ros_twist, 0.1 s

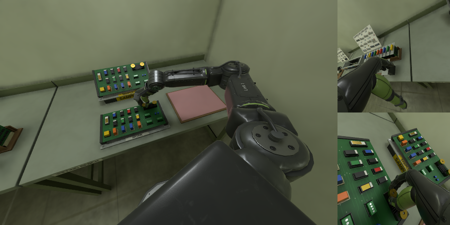R 522 -193 52, -1 0 -100, 96 29 -1, 17, tips 11 31 124, 24 60 125, 7 65 126, -10 41 57, -22 41 52. L 437 381 262, -1 -1 -100, -98 -20 1, 96, tips 15 12 123, 21 -106 124, 4 -106 125, -13 -107 122, -28 -104 102. Base. Head -36 51. Camera 83 -43 523, 51 -38 -77, -59 -80 0

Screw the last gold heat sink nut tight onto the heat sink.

right_twist: {linear: {x: 0.000, y: 0.000, z: 0.000}, angular: {x: 0.00, y: 0.00, z: 0.00}}
right_gripper: {position: 0.002}
right_thumb: {thumb_x: 0.008, thumb_y: 0.039, thumb_z: -0.011}
right_index: {index_x: -0.002, index_y: -0.022, index_z: -0.002}
right_middle: {middle_x: -0.009, middle_y: -0.017, middle_z: -0.008}
right_ring: {ring_x: 0.000, ring_y: 0.000, ring_z: 0.000}
right_little: {little_x: 0.000, little_y: 0.000, little_z: 0.000}
left_twist: {linear: {x: 0.000, y: 0.000, z: 0.000}, angular: {x: 0.00, y: 0.00, z: 0.00}}
left_gripper: {position: 0.096}
left_thumb: {thumb_x: 0.000, thumb_y: 0.000, thumb_z: 0.000}
left_index: {index_x: 0.000, index_y: 0.000, index_z: 0.000}
left_middle: {middle_x: 0.000, middle_y: 0.000, middle_z: 0.000}
left_ring: {ring_x: 0.000, ring_y: 0.000, ring_z: 0.000}
left_little: {little_x: 0.000, little_y: 0.000, little_z: 0.000}
cmd_vel: {linear: {x: 0.000, y: 0.000}, angular: {z: 0.00}}
head: {pan: 0.00, tilt: 0.00}
